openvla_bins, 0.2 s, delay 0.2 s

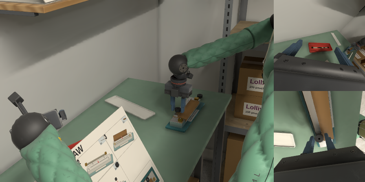R 182 79 1473, 3 91 42, 88 18 -45, 35. L -266 85 921, -19 -2 98, 92 -35 17, 110. Base. Camera 1584, -3 -91 -42

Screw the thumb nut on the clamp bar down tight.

128 128 128 125 48 91 80 128 128 128 128 128 128 255 128 128 128
